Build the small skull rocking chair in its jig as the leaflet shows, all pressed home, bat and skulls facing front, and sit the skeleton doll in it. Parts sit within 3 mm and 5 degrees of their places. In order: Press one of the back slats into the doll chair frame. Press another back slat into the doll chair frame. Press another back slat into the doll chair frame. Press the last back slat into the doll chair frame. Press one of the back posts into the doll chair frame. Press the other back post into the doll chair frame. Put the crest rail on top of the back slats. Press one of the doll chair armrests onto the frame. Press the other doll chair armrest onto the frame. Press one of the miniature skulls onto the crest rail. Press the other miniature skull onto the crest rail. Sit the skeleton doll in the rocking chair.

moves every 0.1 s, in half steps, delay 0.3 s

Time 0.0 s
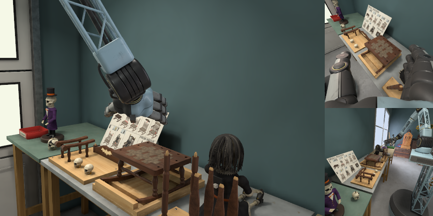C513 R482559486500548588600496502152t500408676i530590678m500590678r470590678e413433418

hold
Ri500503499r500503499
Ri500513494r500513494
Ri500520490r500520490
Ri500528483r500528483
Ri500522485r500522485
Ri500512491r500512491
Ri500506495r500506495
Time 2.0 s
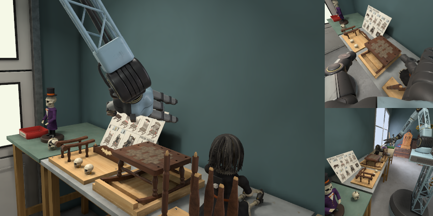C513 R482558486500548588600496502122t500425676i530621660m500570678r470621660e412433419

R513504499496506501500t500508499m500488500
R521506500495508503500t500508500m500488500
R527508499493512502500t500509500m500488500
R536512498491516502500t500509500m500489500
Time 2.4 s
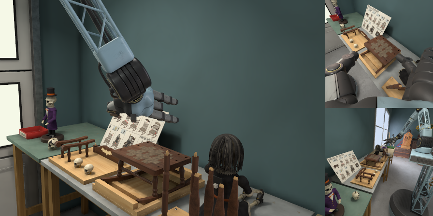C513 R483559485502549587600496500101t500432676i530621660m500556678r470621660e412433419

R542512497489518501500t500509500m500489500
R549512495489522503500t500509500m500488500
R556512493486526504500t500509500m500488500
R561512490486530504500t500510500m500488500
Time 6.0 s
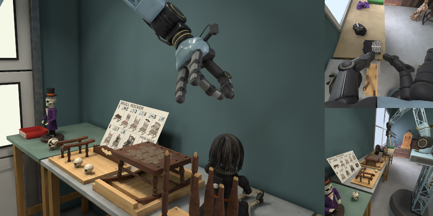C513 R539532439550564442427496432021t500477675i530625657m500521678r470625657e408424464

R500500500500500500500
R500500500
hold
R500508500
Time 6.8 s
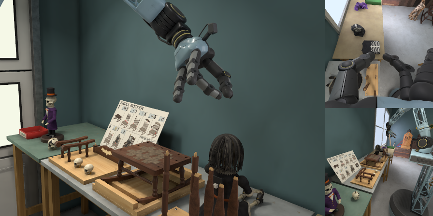C513 R539534438550564441426496433021t500477675i530625657m500521678r470625657e410425465

R507606491
R507610491
R508610492
R508608492
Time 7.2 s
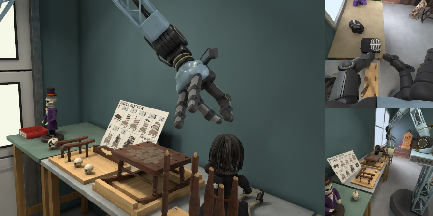C513 R541553437549564441426496433021t500477675i530625657m500521678r470625657e420432467

R505600495
R502586499
R500562500
R498540499
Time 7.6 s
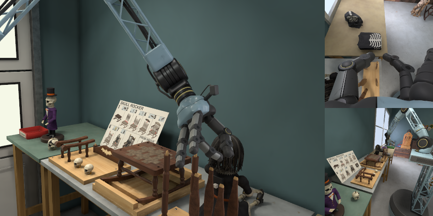C513 R543577435549564441426496433021t500477675i530625657m500521678r470625657e434443471

hold
R500502500
hold
hold
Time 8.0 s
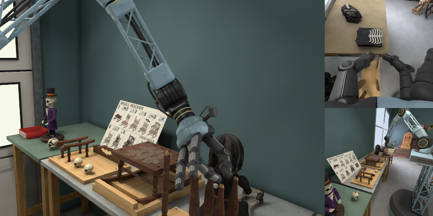C513 R542586435550564441426496433021t500477675i530625657m500521678r470625657e439449473

hold
R498512499
R496526499
R498534501
R499534502
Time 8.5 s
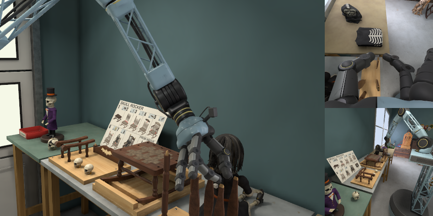C513 R542587435550564441426496433021t500477675i530625657m500521678r470625657e440449473

R500528500499500498500
R498526499
R498514499500500500500
R500504500
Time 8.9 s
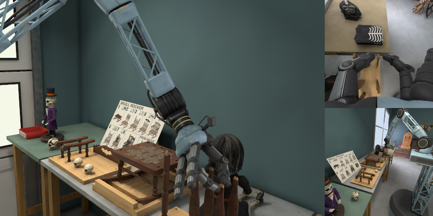C513 R542594435550564441426496433021t500477675i530625657m500521678r470625657e443454475

hold
hold
hold
hold
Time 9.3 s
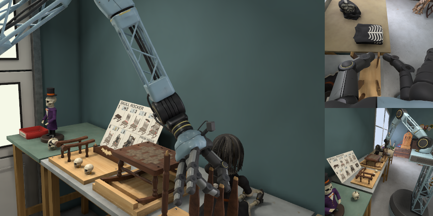C513 R542596435550564441426496433021t500477675i530625657m500521678r470625657e444455475

R500498500t500503500m500497500
Rt500504500m500495500
R500498500
Rt500504500m500495500
Rt500504500m500495500
Rt500504500m500495500
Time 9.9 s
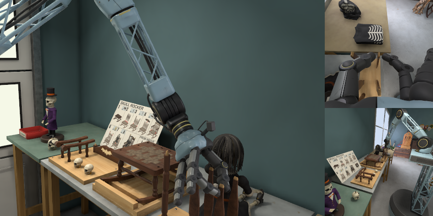C513 R542596435550564441426496433014t500480675i530625657m500517678r470625657e444455475

Rt500504500m500495500
Rt500504500m500495500
Rt500501500m500498500
Rt500510495i500497503m500483491r500497503
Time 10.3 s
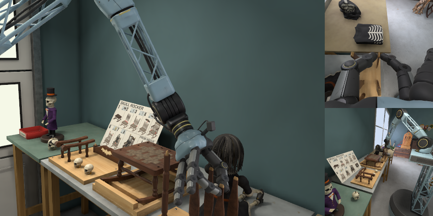C513 R542596435550564441426496433005t500484675i530625657m500512678r470625657e444455475

Rt500522489i500493506m500466479r500493506
Rt500530482i500493506m500455468r500493506
Rt500529483i500492506r500492506
Ri500492506r500492506
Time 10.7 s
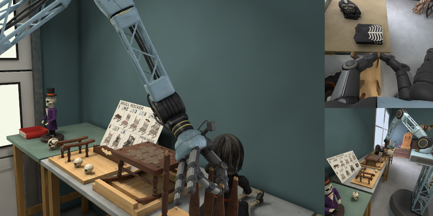C513 R542596435550564441426496433000t500486675i530622659m500509677r470622659e444455475

R500496500i500492506r500492506
R500478500i500492505r500492505
R498456499i500492505r500492505
R498434499i500492505r500492505
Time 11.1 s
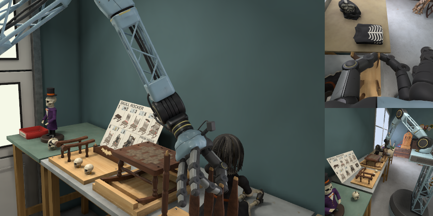C513 R542596435550564441426496433000t500487674i530612667m500509677r470612667e444455475

R500418500i500492505r500492505
R502404501
R500396500
R498390499
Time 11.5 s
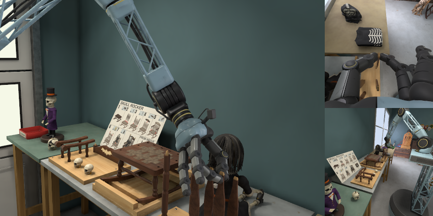C513 R542583435550564441426496433000t500487674i530603673m500509677r470603673e437446473

R500390500
R500390500
R500392500
R500392500
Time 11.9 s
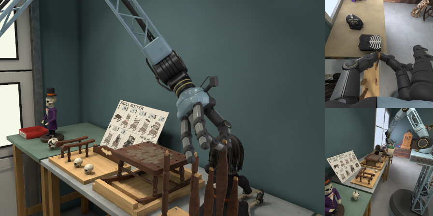C513 R542559435550564441426496433000t500487674i530600675m500509677r470600675e424435468

R499392502
R495396519
R487406540
R479434567
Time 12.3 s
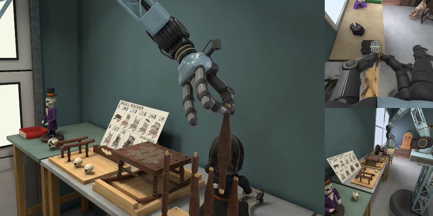C513 R542536435550564441426496433000t500487674i530599675m500509677r470599675e412426465

R471466589
R467488601
R464496604
R465500602499502502500
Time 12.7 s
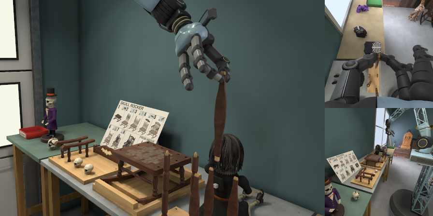C513 R537521448550564442426497433000t500487674i530599675m500509677r470599675e403422466

R467502603
R466502605
R464502604
R464500604499502502500
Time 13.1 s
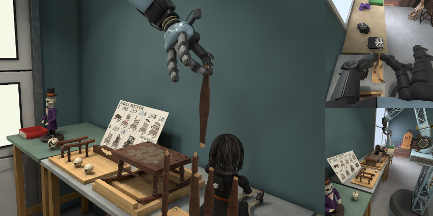C513 R530520471549564441426496433000t500487674i530599675m500509677r470599675e401422473

R465500602
R465500602
R465500602
R467500603
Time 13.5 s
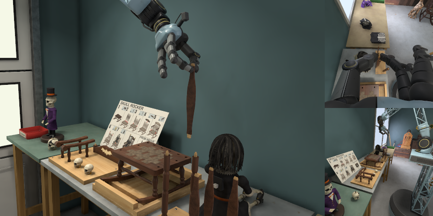C513 R522521494548564440425495434000t500487674i530599675m500509677r470599675e401423480

R467500603
R465500602499502502500
R465500602
R466502605
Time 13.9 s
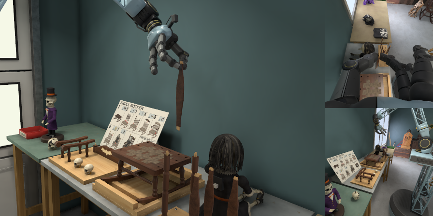C513 R515520516548564440425495434000t500487674i530599675m500509677r470599675e403426489

R465500602
R465500602
R465502602
R465512600499500502500
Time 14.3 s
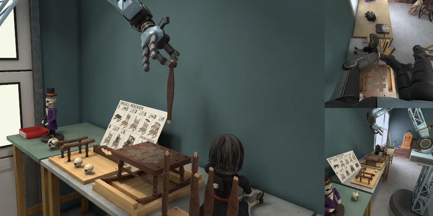C513 R507520539547564440424494435000t500487674i530599675m500509677r470599675e405431499

R468524597
R472548586
R476572572
R482588555500500500500
